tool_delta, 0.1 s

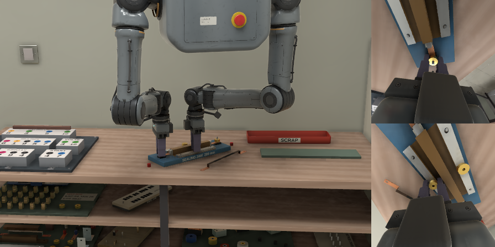R 35 668 2059, 0 100 0, -24 0 97, 22. L -101 669 2005, -1 100 0, 23 1 -97, 22. Base. Camera 713, 0 27 96, 100 1 0

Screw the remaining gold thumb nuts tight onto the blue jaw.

R500501500500501530478 L503504500499501530478 B500500500
